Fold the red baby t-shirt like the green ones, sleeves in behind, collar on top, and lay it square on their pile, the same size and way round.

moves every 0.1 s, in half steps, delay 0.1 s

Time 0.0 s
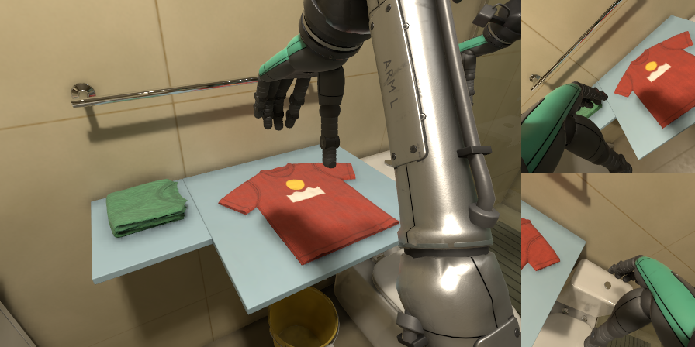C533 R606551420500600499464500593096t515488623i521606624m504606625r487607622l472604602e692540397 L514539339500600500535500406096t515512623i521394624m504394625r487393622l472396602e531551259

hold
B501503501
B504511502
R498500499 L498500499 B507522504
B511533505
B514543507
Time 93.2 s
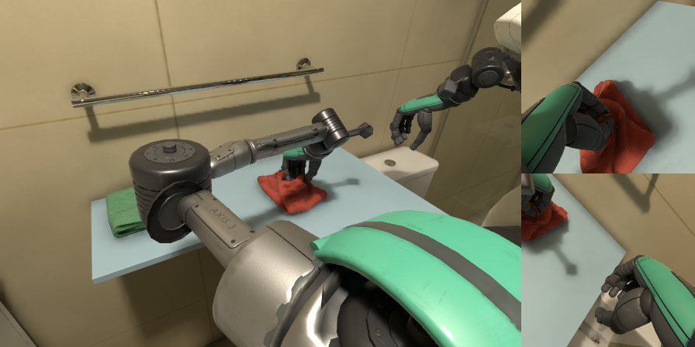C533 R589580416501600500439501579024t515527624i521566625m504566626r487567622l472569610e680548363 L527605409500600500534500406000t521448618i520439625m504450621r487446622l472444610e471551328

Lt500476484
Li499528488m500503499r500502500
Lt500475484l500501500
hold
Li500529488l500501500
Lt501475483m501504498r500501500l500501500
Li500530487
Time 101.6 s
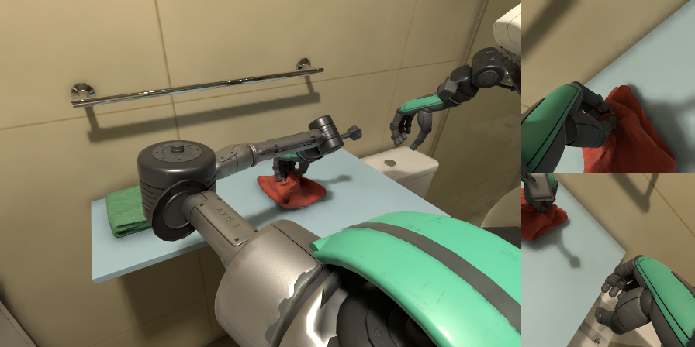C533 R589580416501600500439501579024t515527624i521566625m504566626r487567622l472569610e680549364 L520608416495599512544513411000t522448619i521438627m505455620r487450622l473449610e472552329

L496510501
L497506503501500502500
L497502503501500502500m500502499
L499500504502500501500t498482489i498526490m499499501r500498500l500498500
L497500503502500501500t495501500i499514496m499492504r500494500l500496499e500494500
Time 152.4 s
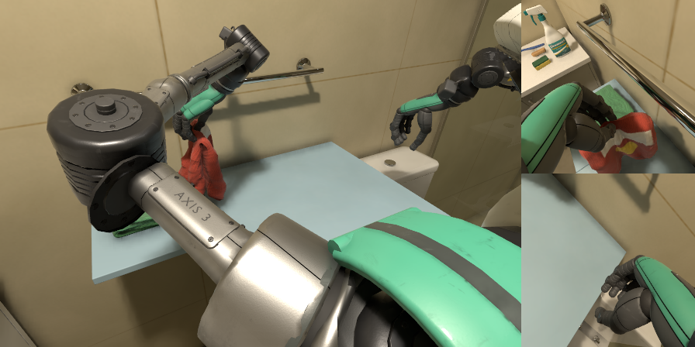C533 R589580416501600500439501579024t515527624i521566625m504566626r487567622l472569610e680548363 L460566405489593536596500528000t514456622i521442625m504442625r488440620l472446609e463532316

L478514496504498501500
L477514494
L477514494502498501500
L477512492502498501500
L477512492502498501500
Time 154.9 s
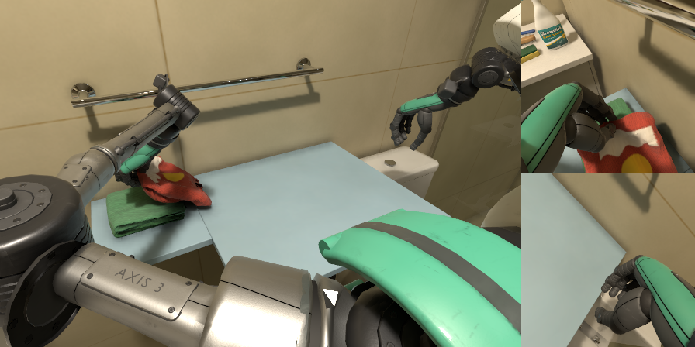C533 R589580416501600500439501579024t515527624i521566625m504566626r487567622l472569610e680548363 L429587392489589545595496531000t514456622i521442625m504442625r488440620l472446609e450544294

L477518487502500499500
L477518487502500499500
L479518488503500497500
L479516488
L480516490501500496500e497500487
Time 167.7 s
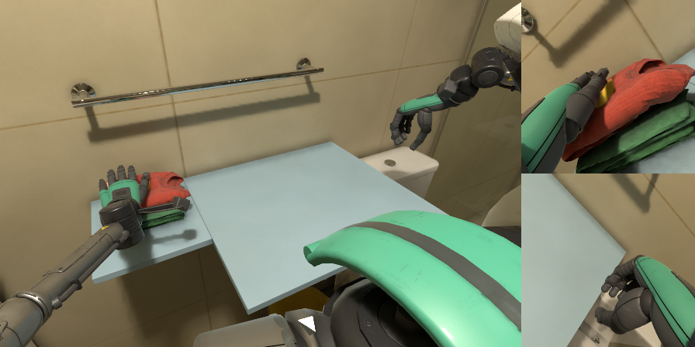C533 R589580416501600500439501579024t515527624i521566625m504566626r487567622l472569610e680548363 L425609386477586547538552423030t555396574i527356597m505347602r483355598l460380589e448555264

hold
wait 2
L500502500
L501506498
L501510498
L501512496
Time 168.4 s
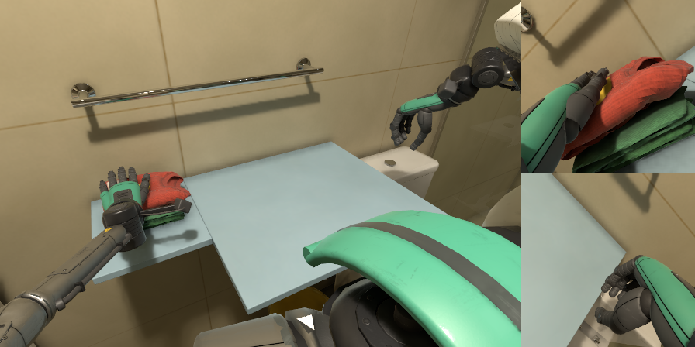C533 R589580416501600500439501579024t515527624i521566625m504566626r487567622l472569610e680548363 L425610386477585547538552423030t555396574i527356597m505347602r483355598l460380589e448556264

L501512498
L501510498
L501510498
L501512496
L503512497499502498500
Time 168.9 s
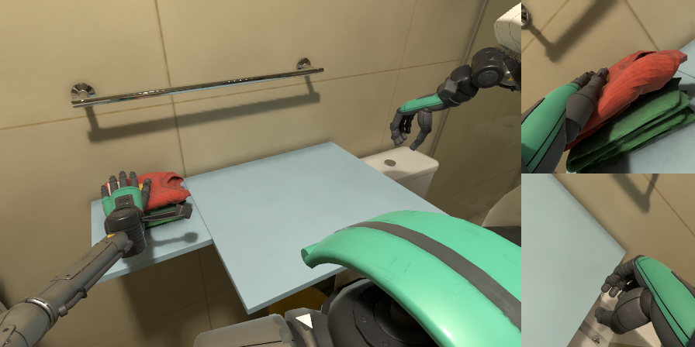C533 R589580416501600500439501579024t515527624i521566625m504566626r487567622l472569610e680548363 L425613385477585547538552423030t555396574i527356597m505347602r483355598l460380589e448557264

L501512498
L500510500500500500500
L500510500
L500510500
L500510500
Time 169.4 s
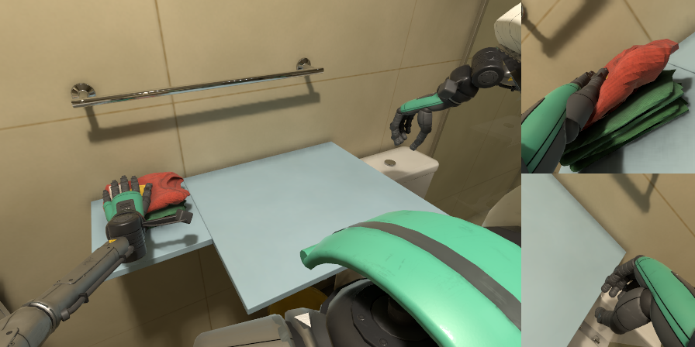C533 R589580416501600500439501579024t515527624i521566625m504566626r487567622l472569610e680548363 L425616385478586546538552423030t555396574i527356597m505347602r483355598l460380589e448558265

L500510500
L501510498
L500510500t501500500
L500508500
L500508500
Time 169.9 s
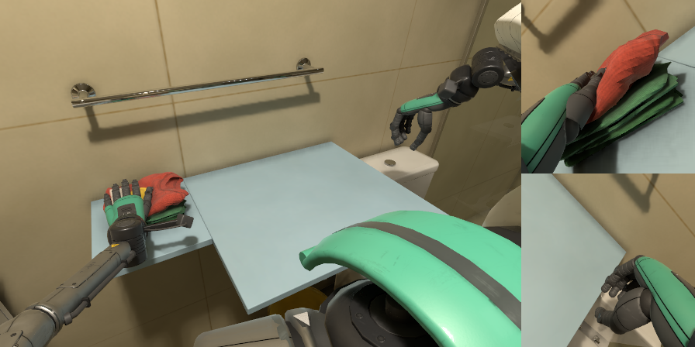C533 R589580416501600500439501579024t515527624i521566625m504566626r487567622l472569610e680548363 L425619385478586547538552423030t556396574i527356597m505347602r483355598l460380589e448559265

L500510500
L502510501t501501501
L502510501
L500510500l500497496
L498510499l500497495
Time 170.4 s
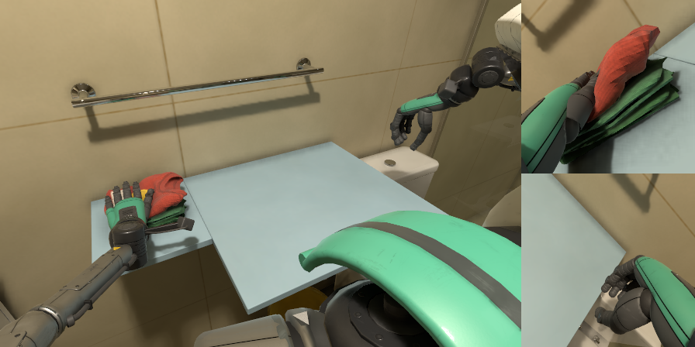C533 R589580416501600500439501579024t515527624i521566625m504566626r487567622l472569610e680548363 L425620385478586547538552423030t556396574i527356597m505346602r483355598l460380588e448559266

L500510500t500500501l499496495
L500510500l499496494
L500512500t501501501i500501500m499500500l499496494
Lt499500501l499497494
Lt501501500l499497494
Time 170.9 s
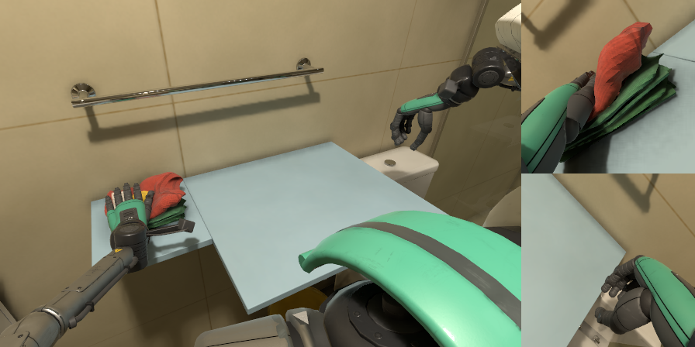C533 R589580416501600500439501579024t515527624i521566625m504566626r487567622l472569610e680548363 L425622385478585547538552423030t555396574i527357596m504346602r483355597l460376584e448560266

L498506499t502501500l499497493
Lt502501500i500500501l499497493
Ll499497494
Lm500501500l500500499
Li500501502l500501502
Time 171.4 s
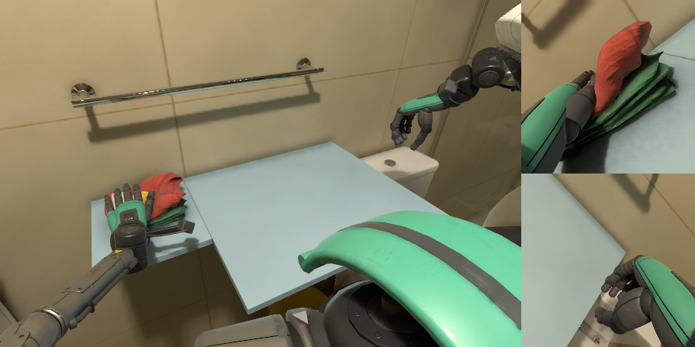C533 R589580416501600500439501579024t515527624i521566625m504566626r487567622l472569610e680548363 L425622385478586547538552423030t555396574i527356596m504347602r483355597l459374581e448560266

L500502500t501501501r499500500
L500498500
L500490500498500499500m500499500
L500480500i500501500l500501501
L500472500496500499500
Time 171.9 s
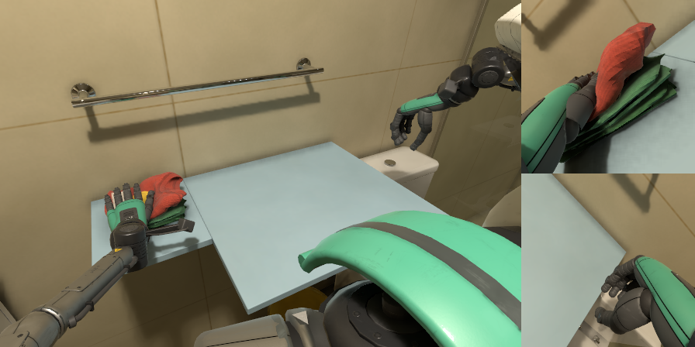C533 R589580416501600500439501579024t515527624i521566625m504566626r487567622l472569610e680548363 L425620385478586546538551423030t556396574i527357598m504346601r482355597l459375583e448559265

L500466500r501500500
L501462502496500499500i500501500l501501501
L501462502t500499500i500497496
L501464502498500499500
L502472501498500499500e499482496
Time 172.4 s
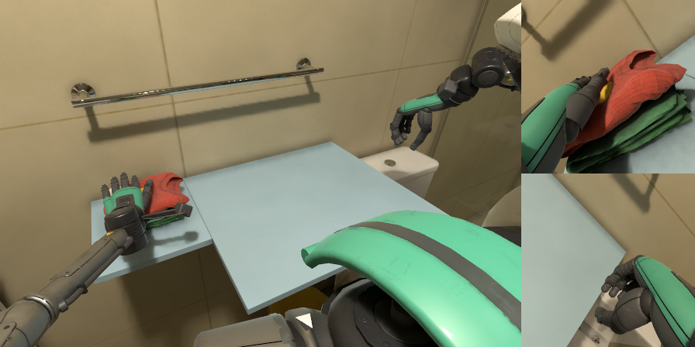C533 R589580416501600500439501579024t515527624i521566625m504566626r487567622l472569610e680548363 L426611385479587544538549422029t557397575i526360601m504346602r483355597l460377585e448556264

L505476504498500499500
L509480507498500499500
L518484509
L525486513498500499500
L531488517498500499500
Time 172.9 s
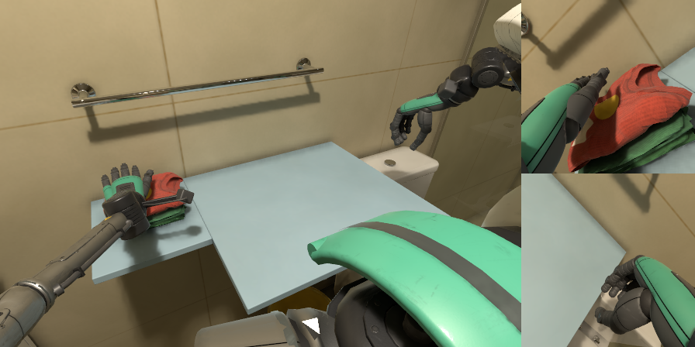C533 R589580416501600500439501579024t515527624i521566625m504566626r487567622l472569610e680548363 L428606387479588543538548421029t556396575i526359601m504346602r483355597l461377585e447553265

L531490517
L531492517
L529496514
L525502513
L525508513
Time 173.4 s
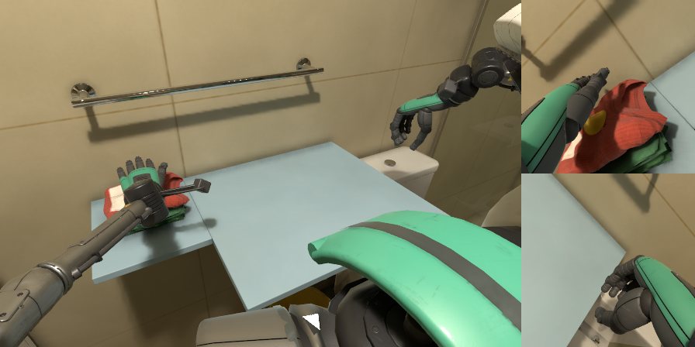C533 R589580416501600500439501579024t515527624i521566625m504566626r487567622l472569610e680548363 L436604391479588542539547421029t556396575i526359601m504346602r483355597l461377585e447553269

L523514513
L523516513
L520514510
L515510506
L507506504
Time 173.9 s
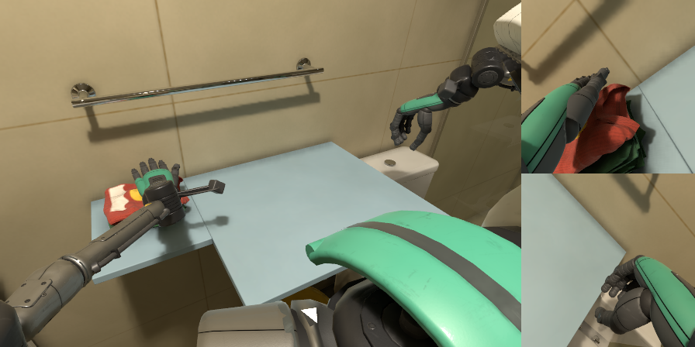C533 R589580416501600500439501579024t515527624i521566625m504566626r487567622l472569610e680548363 L441608394479588542539547420029t556396575i526359601m504346602r483355597l461377585e447555273

hold
L500500500
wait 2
L501502498
L501506498
L501510498
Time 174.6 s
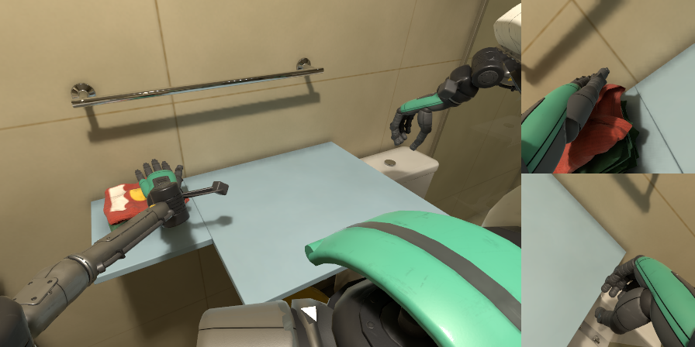C533 R589580416501600500439501579024t515527624i521566625m504566626r487567622l472569610e680548363 L442609394479588542539547420029t556396575i526359601m504346602r483355597l461377585e447555274

L501512498
L501512498
L501510498
L502510499
L502510499
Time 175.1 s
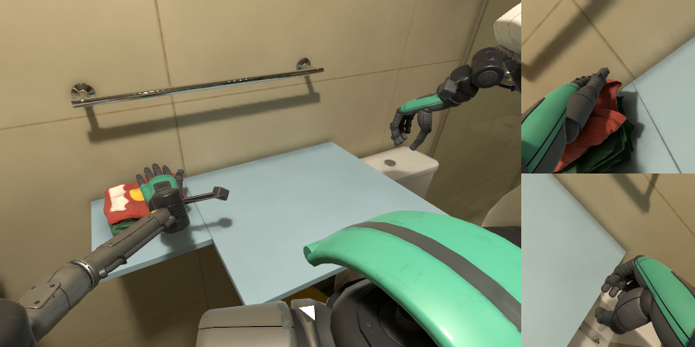C533 R589580416501600500439501579024t515527624i521566625m504566626r487567622l472569610e680548363 L442612394479588542539547420029t556396575i526359601m504346602r483355597l461377585e447557274

L501510498
L501510498
L501510498
L501508498
L500508500
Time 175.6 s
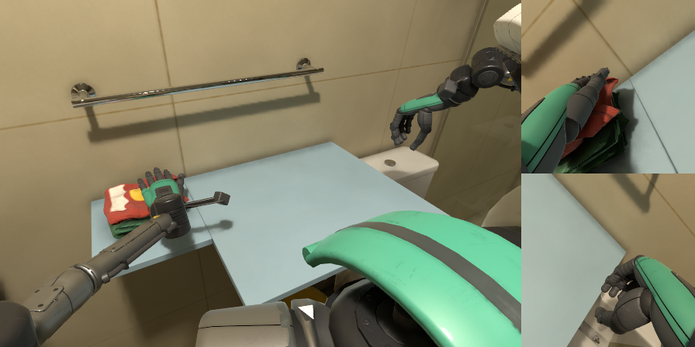C533 R589580416501600500439501579024t515527624i521566625m504566626r487567622l472569610e680548363 L443615393479588542539547420029t556396575i526359601m504346602r483355597l461377585e447558274

L500508500
L500510500
L500508500i500501500
L502508501i501497496
L502508501
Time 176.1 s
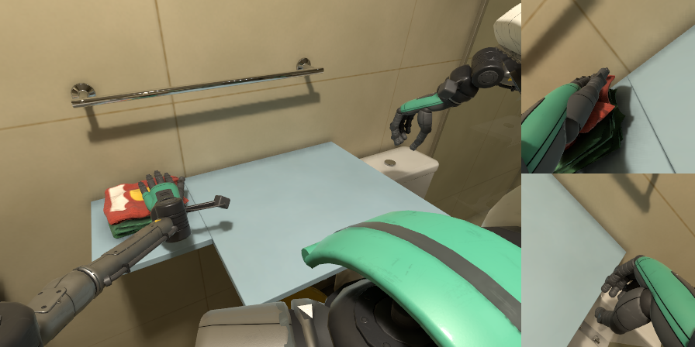C533 R589580416501600500439501579024t515527624i521566625m504566626r487567622l472569610e680548363 L443617394479588542539547420028t556396575i526360602m504346602r483355597l461377585e447558275

L500510500i501495494
L500510500i501496494
L500508500i500499498
L500508500i500499497e499496502
L501508498i500499497
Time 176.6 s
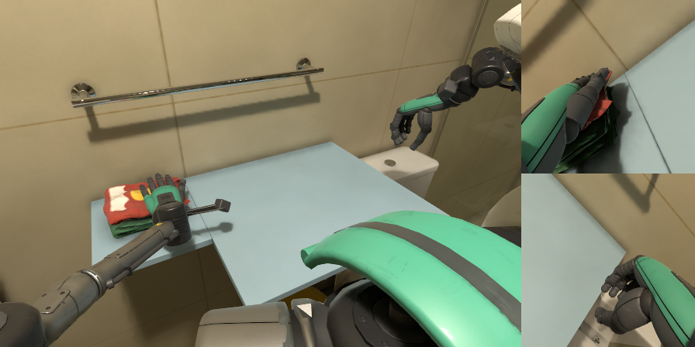C533 R589580416501600500439501579024t515527624i521566625m504566626r487567622l472569610e680548363 L443619394479588542538547421029t556396575i526359600m504346602r483355597l461377585e447559275

L500508500i501495492
L500510500t499500500i501498495
L500508500i501497494
L498508499i501497492
L498508499i500499498r499500501l499500501
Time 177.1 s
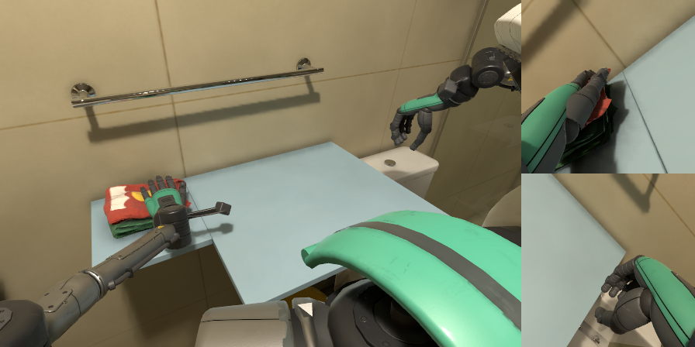C533 R589580416501600500439501579024t515527624i521566625m504566626r487567622l472569610e680548363 L443621393479588542538547420031t555396575i527354592m504346602r483355597l461377585e447559276

L500506500i500501503
Lm500501500r499501501
Lt501500499
Li500501502l500501500
Li500501502
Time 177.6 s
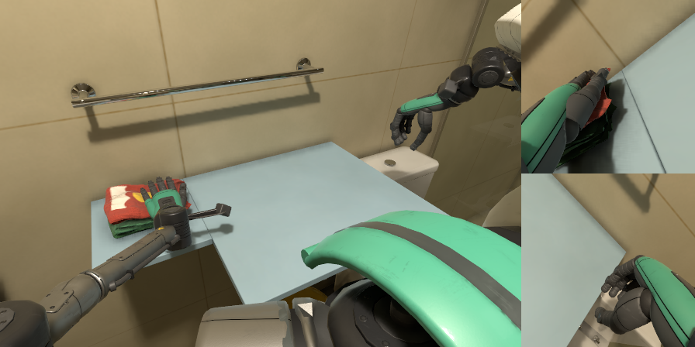C533 R589580416501600500439501579024t515527624i521566625m504566626r487567622l472569610e680548363 L443622393479588542538547421030t556396574i527356596m504347602r482355597l460377585e447560276

Ll500501500
Li499502502
hold
Lt500500501r500501501
Ll500500501
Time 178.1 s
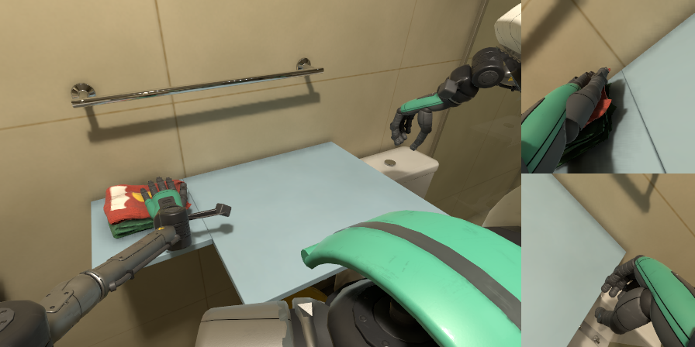C533 R589580416501600500439501579024t515527624i521566625m504566626r487567622l472569610e680548363 L443622393479588542538547420029t556396574i526357597m504347602r482355598l460377585e447560276

L500500500
L500494500
L498486499
L498478499501500498500i501500500
L498470499l500501501
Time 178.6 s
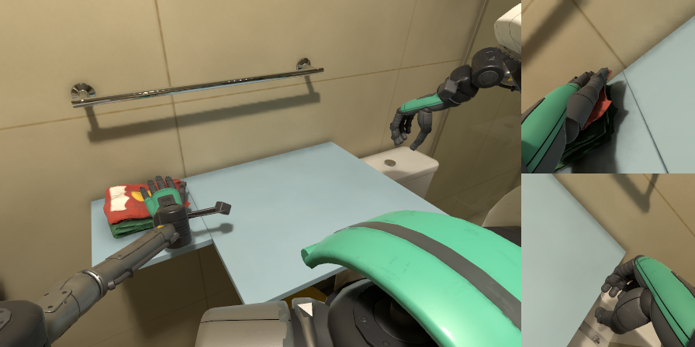C533 R589580416501600500439501579024t515527624i521566625m504566626r487567622l472569610e680548363 L443619393480588542539547421029t556396575i527357597m504347602r482356598l460377585e447559275

L499466498l501500500
L501462498i500499499r500499499l500500499
L500458500
L498458499
L497460497
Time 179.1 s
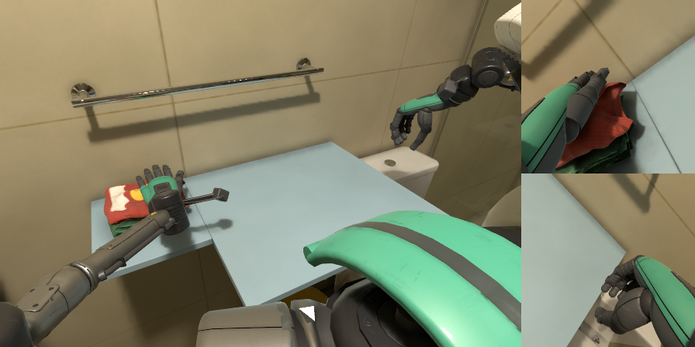C533 R589580416501600500439501579024t515527624i521566625m504566626r487567622l472569610e680548363 L442609393480588542539547421030t556396575i527356596m504347602r482355597l460377585e447556273

L495464495498500499500
L494462490496500499500
L491460481493502496500
L487458473491504495500
L483458466489506495500
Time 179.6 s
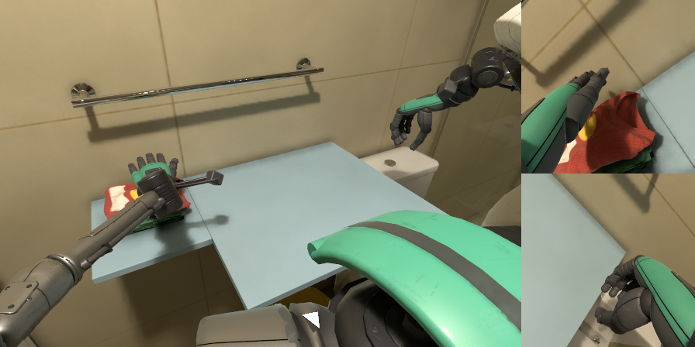C533 R589580416501600500439501579024t515527624i521566625m504566626r487567622l472569610e680548363 L440600389482591539539542418030t556396575i527356596m504347602r482355597l460377585e447552267

L482458462487506494500
L480458459485508494500
L478458459485508494500
L478460461485508494500
L482462462485506494500
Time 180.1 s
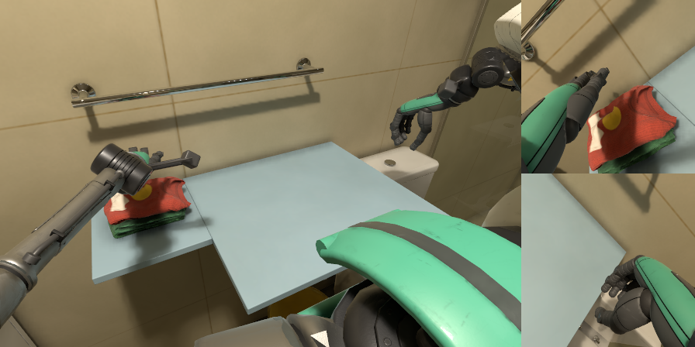C533 R589580416501600500439501579024t515527624i521566625m504566626r487567622l472569610e680548363 L435589379489595528535530411030t556396575i527356596m504347602r482355597l460377585e448549259

L485466465485506494500
L483468466485508494500
L482468468485508496500
L483466466485508496500
L483466464485508496500
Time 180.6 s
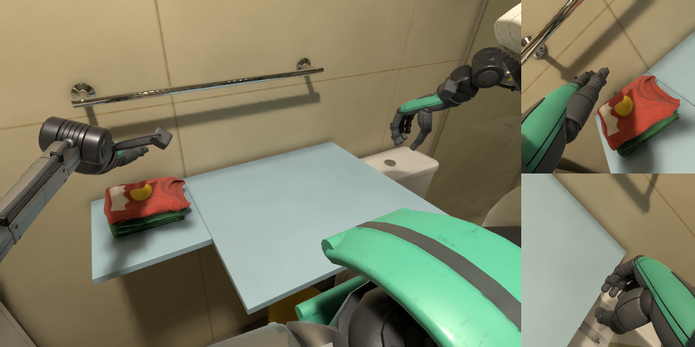C533 R589580416501600500439501579024t515527624i521566625m504566626r487567622l472569610e680548363 L431580369496599515529516406030t556396575i527356596m504347602r482355597l460377585e449548256

L481468464485508496500
L484470467485508496500
L486472469487508496500
L487476473488508497500
L486480477488506497500
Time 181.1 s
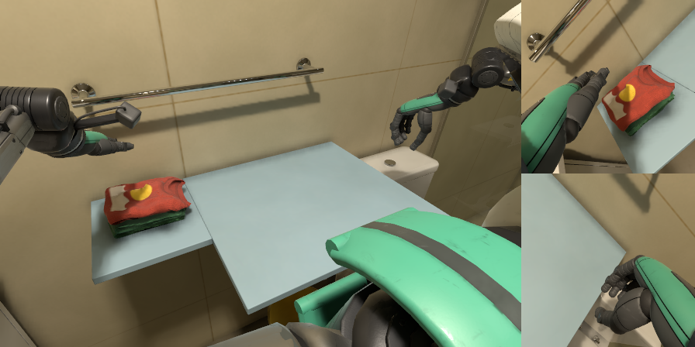C533 R589580416501600500439501579024t515527624i521566625m504566626r487567622l472569610e680548363 L427574361499600505523504403030t556396575i527356596m504347602r482355597l460377585e449547255

L490484483490504497500
L495490488494502498500
L498494493
hold
hold
